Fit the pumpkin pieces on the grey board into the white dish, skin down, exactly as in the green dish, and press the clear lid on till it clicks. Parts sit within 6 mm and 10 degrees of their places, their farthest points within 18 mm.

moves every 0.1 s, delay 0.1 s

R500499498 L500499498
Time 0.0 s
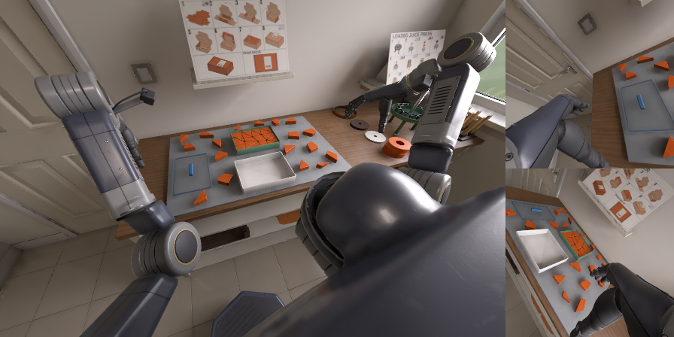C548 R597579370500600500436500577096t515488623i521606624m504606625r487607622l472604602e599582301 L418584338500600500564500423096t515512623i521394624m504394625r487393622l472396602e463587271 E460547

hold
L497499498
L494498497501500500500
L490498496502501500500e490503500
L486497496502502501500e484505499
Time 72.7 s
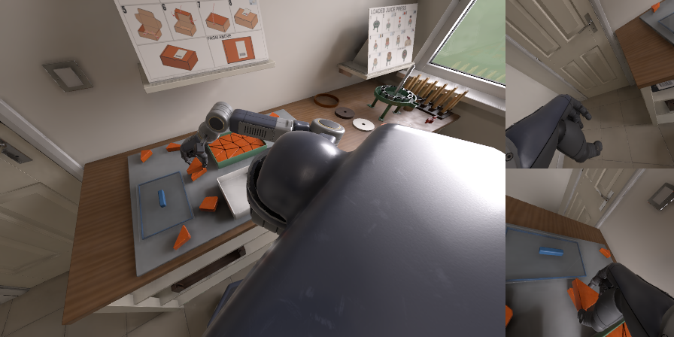C551 R452621353497600497402498518027t515518624i515573625m507545563r490542556l478542551e555581340 L380603187500600500577500437028t515483624i515424625m506457574r490460566l479461559e447586118 E439550

R521500496501481500500
R521500496500481499500
R520499495500481499500
R520499496500481500500e507500495
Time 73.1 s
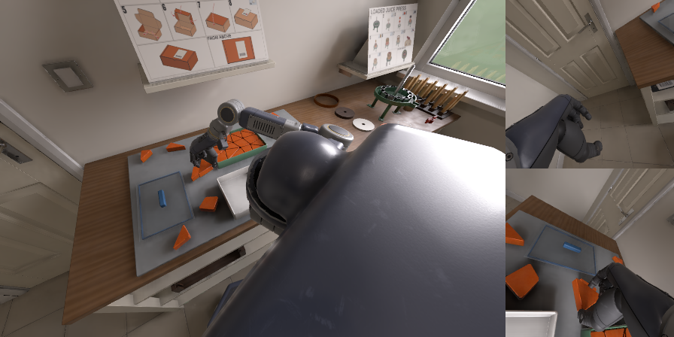C551 R462621351498600497401498487027t515518624i515573625m507545563r490542556l478542551e561583336 L380603187500600500577500437028t515483624i515424625m506457574r490460566l479461559e447586118 E439550

R520500496501480500500
R521500496501480500500
R521499495500481500500
R520500496500481499500
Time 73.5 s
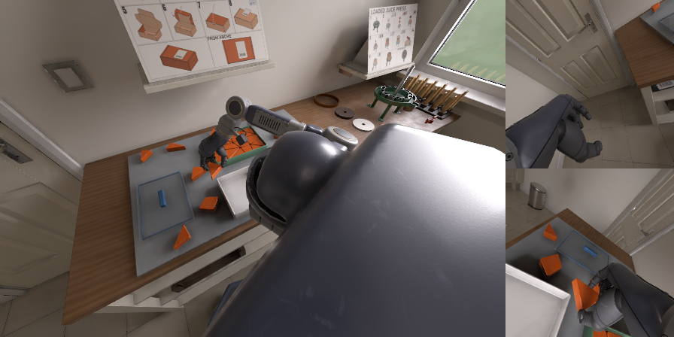C551 R471621349499600498409498458027t515518624i515573625m507545563r490542556l478542551e563584334 L380603187500600500577500437028t515483624i515424625m506457574r490460566l479461559e447586118 E439550

R520500496501481499500
R520499496501481500500e503495500
R521499495501481500500
R521500495500481499500
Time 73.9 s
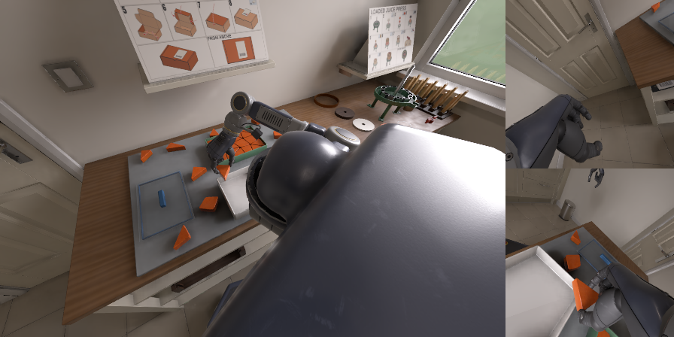C551 R479621347499600499425499434027t515518624i515573625m507545563r490542556l478542551e564583333 L380603187500600500577500437028t515483624i515424625m506457574r490460566l479461559e447586118 E439550

R520500496500481500500
R520500496501482500500
R519501496501482500500e501495501
R518501496500483500500e501495501
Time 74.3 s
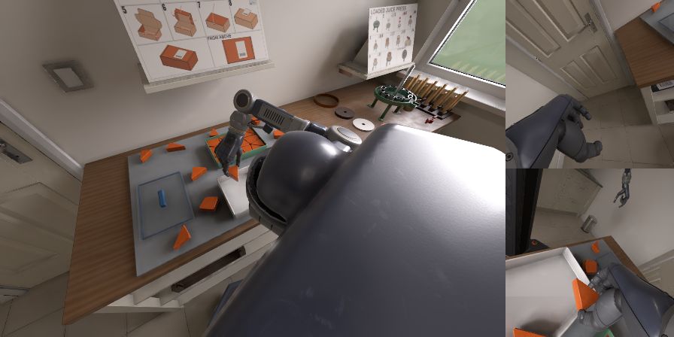C551 R488622345499600500446500416027t515518624i515573625m507545563r490542556l478542551e564582333 L379603187500600500577500437028t515483624i515424625m506457574r490460566l479461559e447586118 E439550

R514501497500488500500e500496501
R509501497500492499500
R505500498500496499500
hold
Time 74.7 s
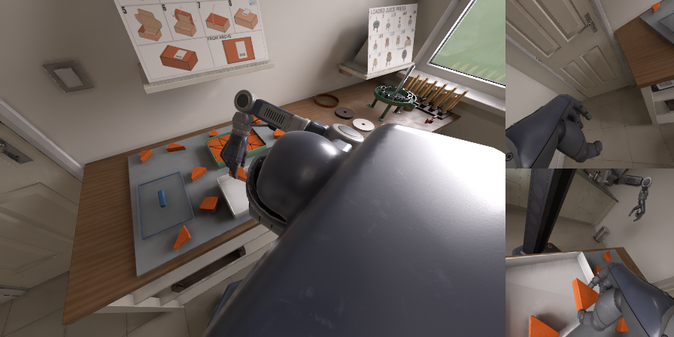C551 R492622344500600500459500409027t515518624i515573625m507545563r490542556l478542551e564581334 L379603187500600500577500437028t515483624i515424625m506457574r490460566l479461559e447586118 E439550

hold
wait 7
R500499499
hold
hold
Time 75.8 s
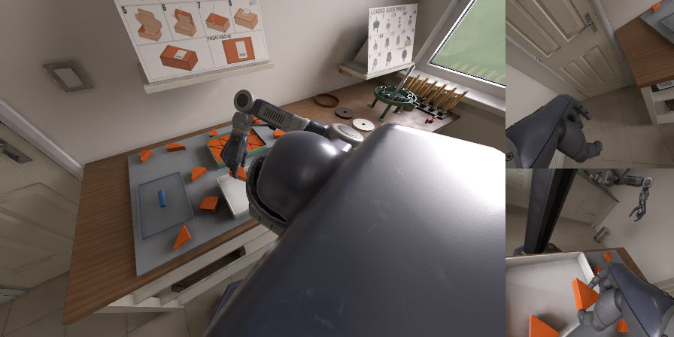C551 R491622344500600500458500409027t515518624i515573625m507545563r490542556l478542551e564581334 L379603187500600500577500437028t515483624i515424625m506457574r490460566l479461559e447586118 E439550

R501500499
hold
R501504499
R500508498
R500512498
R500514499
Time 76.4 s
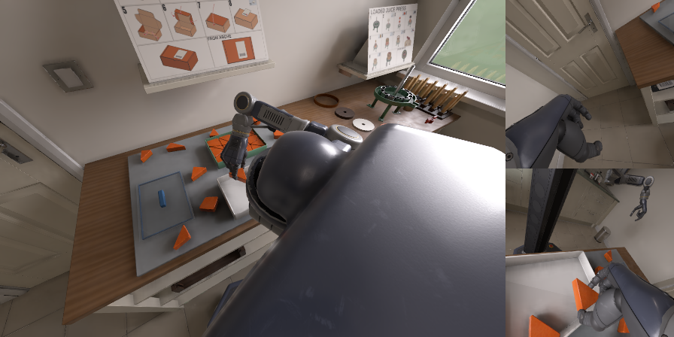C551 R491625344500600500458500409027t515518624i515573625m507545563r490542556l478542551e564583333 L379603187500600500577500437028t515483624i515424625m506457574r490460566l479461559e447586118 E439550

R501514499500499500500
R501513499
R501512499
R501510499
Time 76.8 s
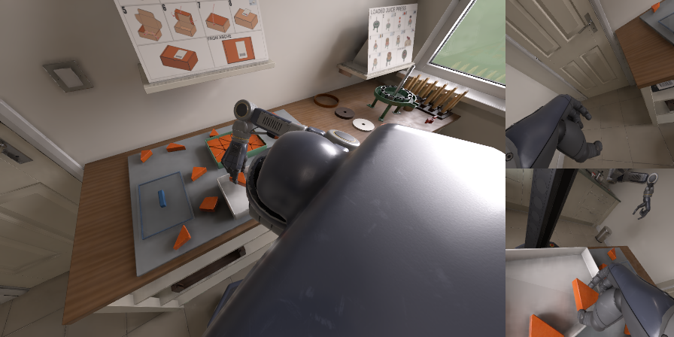C551 R491631344500600500459500409027t515518624i515573625m507545563r490542556l478542551e563586332 L379603187500600500577500437028t515483624i515424625m506457574r490460566l479461559e447586118 E439550

R501508500e501501499
R501506500
hold
hold
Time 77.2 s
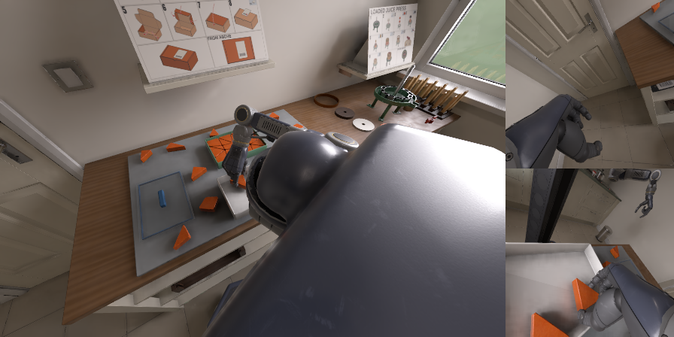C551 R491634344500600500459500409027t515518624i515573625m507545563r490542556l478542551e563587332 L379603187500600500577500437028t515483624i515424625m506457574r490460566l479461559e447586118 E439550

hold
Rt501506499i501494499
R501500499t500499500i500499500
Rt500499500i500502500
Rt500498500i500503500
Rt500497500i500504500
Rt500495500i500506500m500499503r500499502l500499501
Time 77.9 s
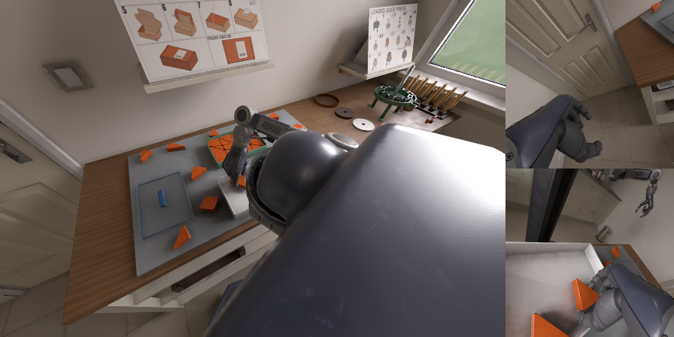C551 R491635344500600500459500409030t515515624i515576625m507545563r490542556l478542551e563587332 L379603187500600500577500437028t515483624i515424625m506457574r490460566l479461559e447586118 E439550

Rt500497500m500499507r500497503l501498505
Rt500499500m500498507r500499506l500499504
Rm500499507l501498504
Rm500500505r500499503l500499504
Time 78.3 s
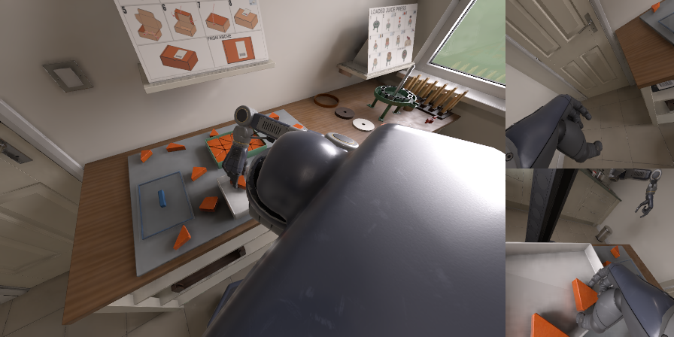C550 R491635344500600500459500409035t515512624i515581625m507543570r490540561l478540555e563587332 L379603187500600500577500437028t515483624i515424625m506457574r490460566l479461559e447586118 E439550

R500499499502500500500r500500502l501499504
R500498498506500498500r500500502l500501503
R500496497510500496500r500500502l501500502
R500495496514500494500r500500502l500500501
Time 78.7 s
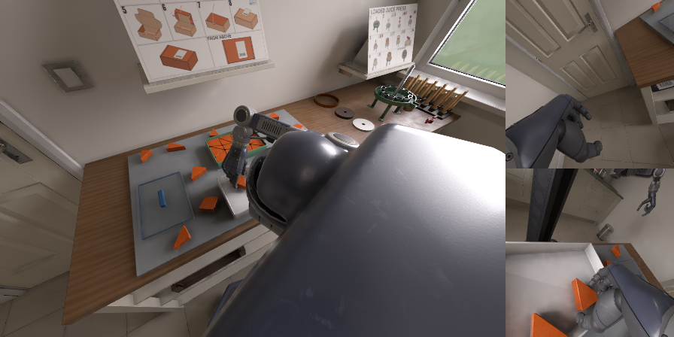C551 R491634344502600504459504409035t515512624i515581625m507544574r490540563l479539559e564586332 L379603187500600500577500437028t515483624i515424625m506457574r490460566l479461559e447586118 E439550

R500495496516500493500r500500502
R500496496517500493500e502484505
R500496498515500494500
R502497501511500495500
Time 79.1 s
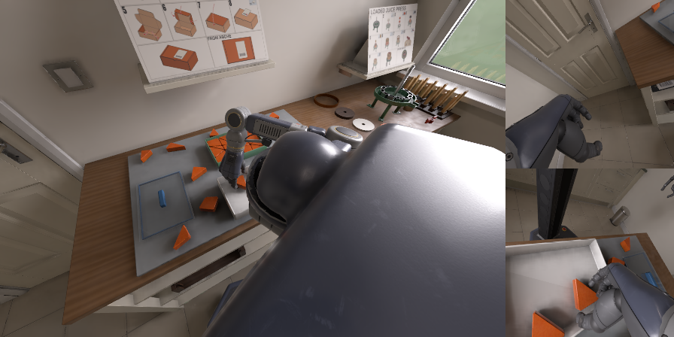C550 R491632343513595529461532413035t515512624i515581625m507544574r490540566l478539560e564579334 L379603187500600500577500437028t515483624i515424625m506457574r490460566l479461559e447586118 E439550

R504498506507500497500
R506499510
R507499512
R507499512
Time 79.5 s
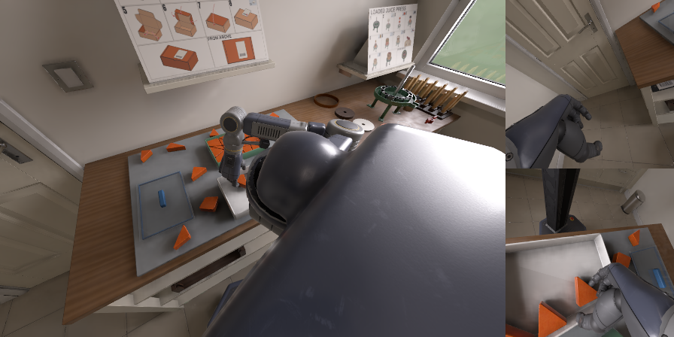C550 R493632347517591537463541417036t515512624i515582625m507544574r490540566l478539560e565578335 L379603187500600500577500437028t515483624i515424625m506457574r490460566l479461559e447586118 E439550

R505500509
R503500506
R502500503
hold
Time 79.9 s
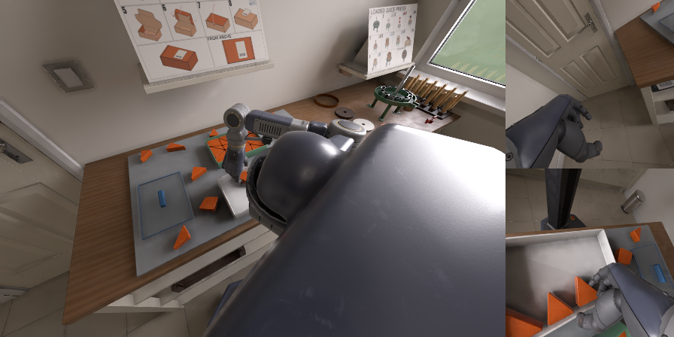C550 R494632351516592537463540416036t515512624i515582625m507544574r490540566l478539560e565577334 L379603187500600500577500437028t515483624i515424625m506457574r490460566l479461559e447586118 E439550

R501498499
R500495497
R499489496
R499481494e500489503
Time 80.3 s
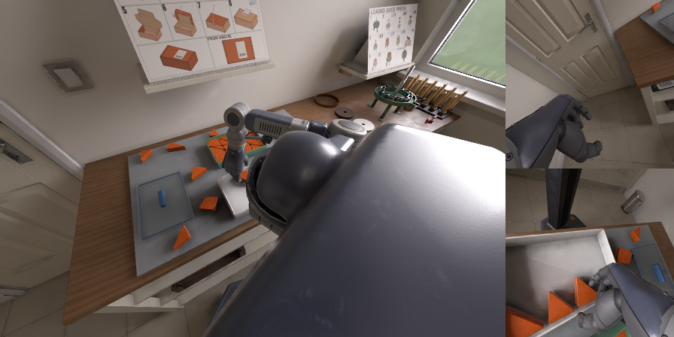C551 R494630350517591537463540417036t515512624i515582625m507544574r490540566l478539560e565577334 L379603187500600500577500437028t515483624i515424625m506457574r490460566l479461559e447586118 E439550

R499478494e499486504
R499480495
R500487497
R501494498
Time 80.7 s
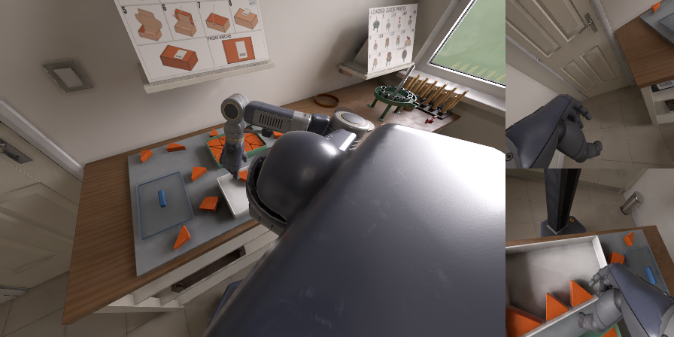C550 R493622348516591537463541417036t515512624i515582625m507544574r490540566l478539560e565572336 L379603187500600500577500437028t515483624i515424625m506457574r490460566l479461559e447586118 E439550

hold
hold
hold
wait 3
R494500502500502501500t500498500i500502500
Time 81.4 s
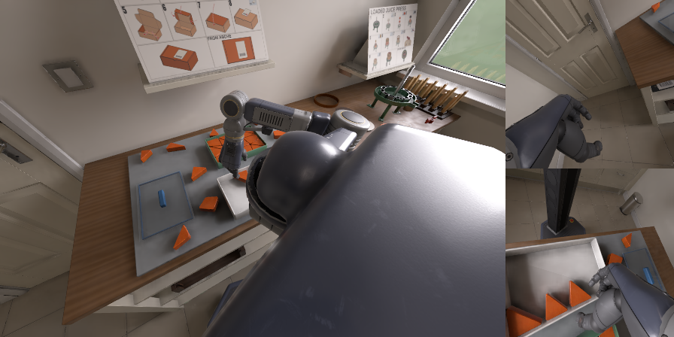C550 R493621348517591537463540416036t515512624i515582625m507544574r490540566l478539560e565572336 L379603187500600500577500437028t515483624i515424625m506457574r490460566l479461559e447586118 E439550

R485500504499504503500
R472500508498507505500
R462500511498510507500e475505515
R456500513498511508500e474505515
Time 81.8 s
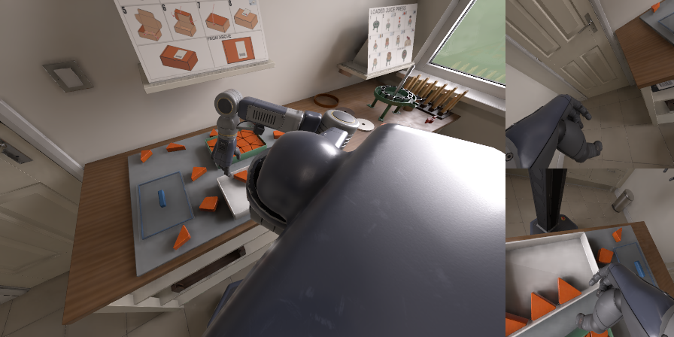C550 R482621351514593533452536420038t515510624i515583625m507544574r490540566l478539560e557574341 L379603187500600500577500437028t515483624i515424625m506457574r490460566l479461559e447586118 E439550

R454499514498512509500e472506514
R454499514498512509500e472507512
R454499514499512509500e474507510
R454499513500513510500e475507508
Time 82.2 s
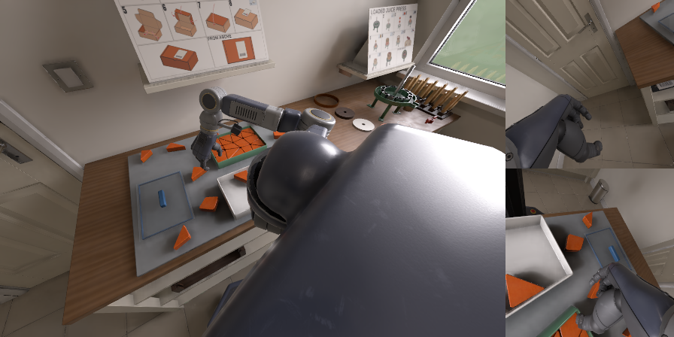C551 R461621358508596528434526430038t515510624i515583625m507544574r490540566l478539560e545577346 L380603187500600500577500437028t515483624i515424625m506457574r490460566l479461559e447586118 E439550

R454499513501513510500e475506507
R456499513502512510500e478507505
R458500512504511511500e479507504
R459500512505511511500e481505503
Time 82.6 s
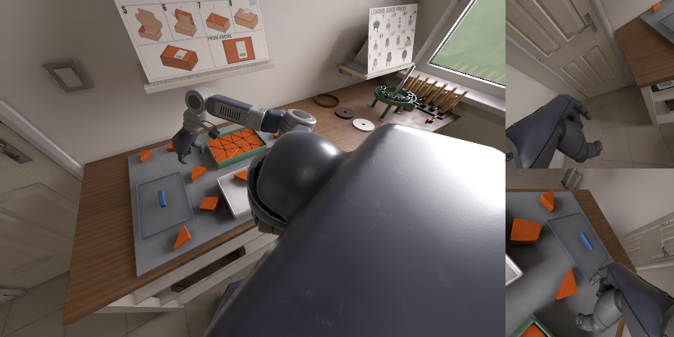C551 R441621364499595530419517444038t515510624i515583625m507544574r490540566l478539560e535579349 L380603187500600500577500437028t515483624i515424625m506457574r490460566l479461559e447586118 E439550

R459499511506512511500
R458499511506512511500
R457500512506512512500
R456500512506512512500e477506500
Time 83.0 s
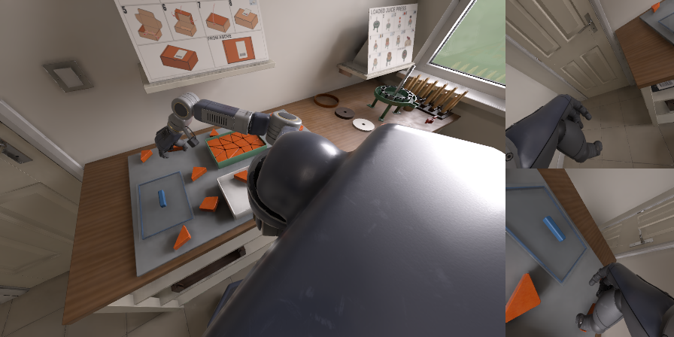C551 R422621370490592538408507460038t515510624i515583625m507544574r490540566l478539560e525582350 L380603187500600500577500437028t515483624i515424625m506457574r490460566l479461559e447586118 E439550

R455499512506513512500e473503500
R455499512507513512500e470503499
R455500512507513512500
R456501512506513510500
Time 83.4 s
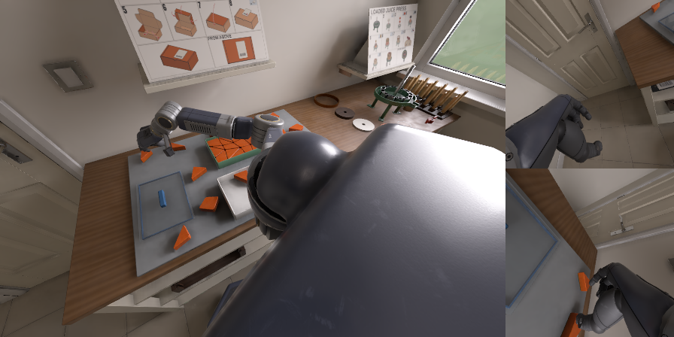C551 R401621376484586549402493479038t515510624i515583625m507544574r490540566l478539560e512583350 L380603187500600500577500437028t515483624i515424625m506457574r490460566l479461559e447586118 E439550

R458503512505513508500
R463506510500511505500
R470508509496509501500
R481507507495507499500
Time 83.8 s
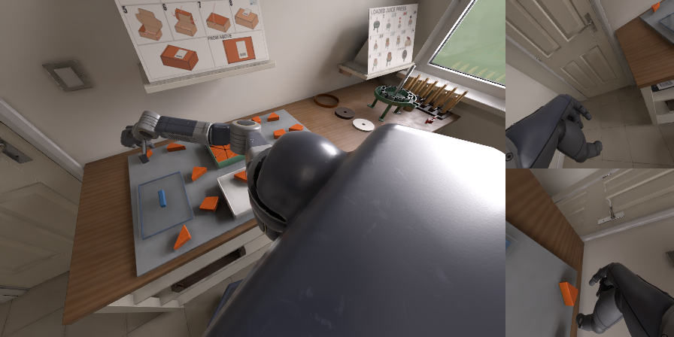C551 R387624380486585551401487494038t515510624i515583625m507544574r490540566l478539560e499585347 L380603187500600500577500437028t515483624i515424625m506457574r490460566l479461559e448586118 E439550

R489505504496504499500
R496502503498502500500
hold
hold
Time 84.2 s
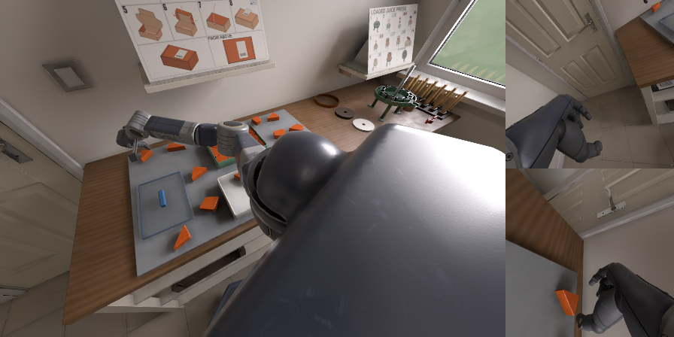C551 R382626382490587548401488500038t515510624i515583625m507544574r490540566l478539560e490584344 L380603187500600500577500437028t515483624i515424625m506457574r490460566l479461559e448586118 E439550

hold
hold
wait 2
R501503500497500498500t500506500i500495500
R501506501493499496500
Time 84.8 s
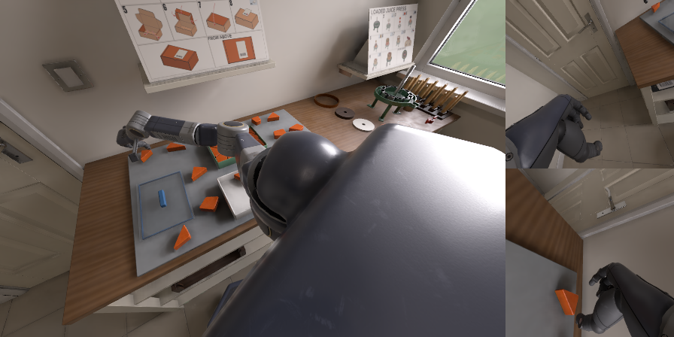C551 R382627382491588546401489501037t515511624i515582626m507544574r490540566l478539560e489583344 L380603187500600500577500437028t515483624i515424625m506457574r490460566l479461559e448586118 E439550

R501509502488499494500i500495500
R501513501486500493500t500504500i500495500
R501514500488500495500i500495500
R501512500492500496500t500503500i500495500
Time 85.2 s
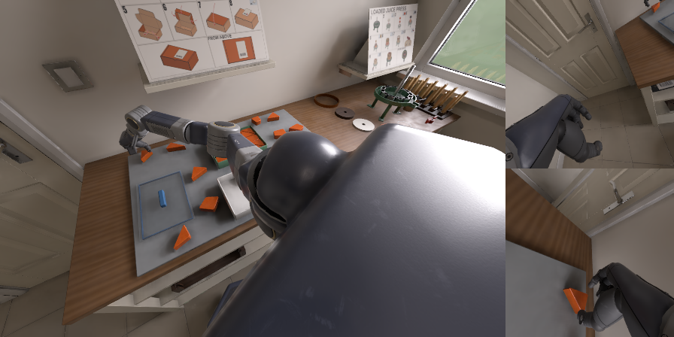C551 R382632382498596529400498501027t515517624i515575626m507544574r490540566l478539560e482582340 L380603187500600500577500437028t515483624i515424625m506457574r490460566l479461559e448586118 E439550

R501509500496500498500t500504500i500494500
R501506499i500494500
R502504500t500504500i500494500
R502501500t500504500i500494500
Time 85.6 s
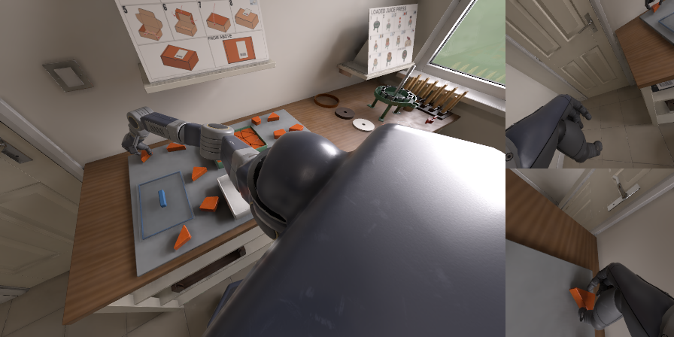C551 R382636382500597526400500501021t515521624i515570626m507544574r490540566l478539560e479582339 L380603187500600500577500437028t515483624i515424625m506457574r490460566l479461559e448586118 E439550

Rt500504500i500494500
Rt500504500i500494500
Rt500501500i500498500
Rt501504499i501495498r500500499
Rt501506499i501493498m500500497r500500497l501500497
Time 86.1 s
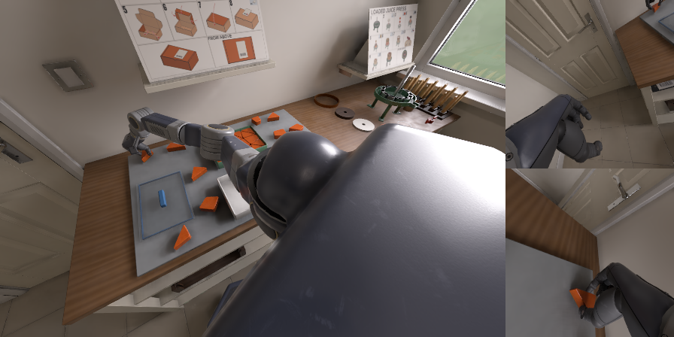C551 R382636382500597526400500501015t515524624i515565626m507544574r490540566l478539560e479582339 L380603187500600500577500437028t515483624i515424625m506457574r490460566l479461559e448586118 E439550

R501498500t501507499
R501493499t500508499i501493499m500500497r500500497
R502488499502500501500i501493498m500500497r500500497l501500497e504494505
R503483499507500503500t500508498i501492498m500500497
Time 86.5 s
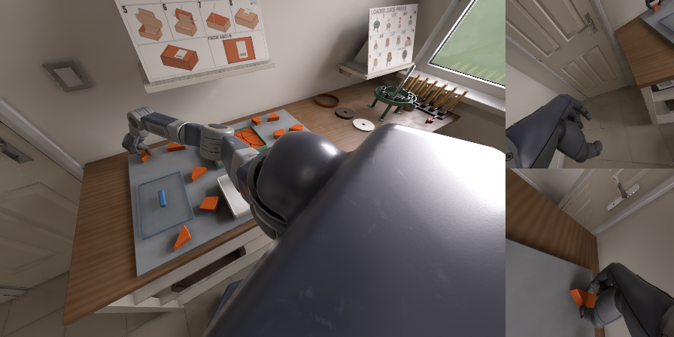C551 R382634382500596526400500501014t515525624i515563626m507544571r490540563l479539557e480581340 L380603187500600500577500437028t515483624i515424625m506457574r490460566l479461559e448586118 E439550

R503480498512499506500m500500497r500500497
R503480497515499508500t501509498i501492498m500500497l500501498
R502482497515500509500m500500497r500501498
R501485497512500508500m500500497r500501498l500501498
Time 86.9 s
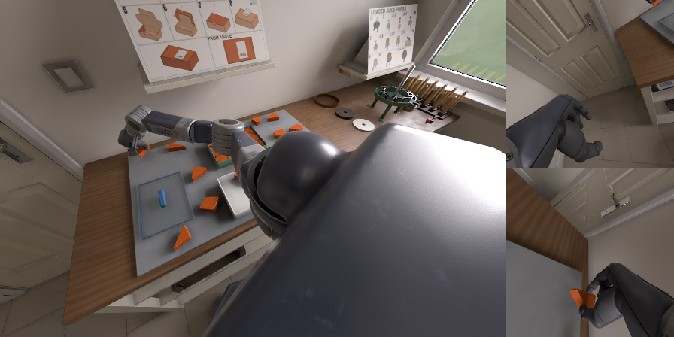C551 R383626382491589544400490499014t515525624i515563626m507544567r490540559l479540554e490582345 L380603187500600500577500437028t515483624i515424625m506457574r490460566l479461559e448586118 E439550

R501489498509500505500i501491497
R501494499505501503500m500501498r499501498l500501499
R501498499502500501500t501510498l500501499
Rr500501499
